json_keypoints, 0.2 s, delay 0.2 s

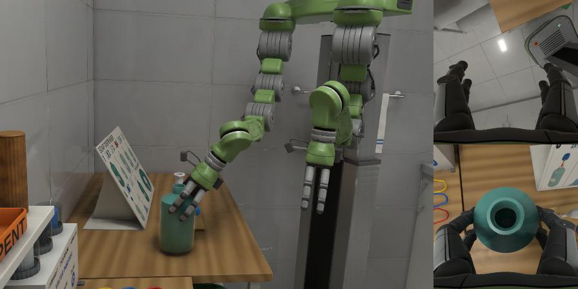R 578 101 911, 51 -26 -82, -46 -89 0, 88, tips 19 -52 147, 18 52 147, -18 51 147, -18 -52 147. L 318 352 986, 8 0 -100, -67 -74 -5, 126, tips 18 74 147, 18 -74 147, -18 -74 147, -18 74 147. Base. Camera 991 1092 1308, -46 -87 -20, -89 46 5
{"right": {"points": [516.7, 132.8, 1009.1, 602.6, 149.7, 910.7, 553.2, 53.2, 910.8], "thumb": [18.5, -52.2, 147.0], "index": [18.4, 52.2, 146.8], "middle": [-18.4, 51.1, 146.9], "ring": [-18.4, -51.6, 146.7]}, "left": {"points": [309.0, 351.6, 1105.5, 269.6, 297.7, 981.8, 367.3, 406.1, 989.8], "thumb": [18.4, 74.0, 146.6], "index": [18.4, -74.1, 146.5], "middle": [-18.4, -74.1, 146.5], "ring": [-18.4, 74.1, 146.5]}, "base": [0.0, 0.0, 0.000]}

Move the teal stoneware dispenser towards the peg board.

{"right": {"points": [516.8, 132.2, 996.3, 599.7, 143.0, 898.1, 556.7, 58.8, 898.0], "thumb": [18.5, -45.2, 147.0], "index": [18.4, 40.2, 146.8], "middle": [-18.4, 39.1, 146.9], "ring": [-18.4, -39.6, 146.7]}, "left": {"points": [308.6, 351.4, 1105.6, 269.3, 297.6, 981.9, 367.0, 406.0, 990.1]}, "base": [0.0, -0.1, 0.000]}
